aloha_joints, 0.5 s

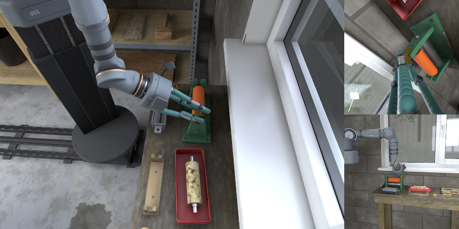R joints -64 78 79 100 96 66 -107, 595 262 138, 51 66 -54, -34 -43 -84, 26. Torso joints 910. Camera 885 -26 702, -49 30 -82, 56 83 -2
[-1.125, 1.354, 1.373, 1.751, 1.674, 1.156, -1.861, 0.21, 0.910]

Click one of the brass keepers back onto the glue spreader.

[-1.120, 1.339, 1.368, 1.752, 1.691, 1.115, -1.839, 0.00, 0.908]
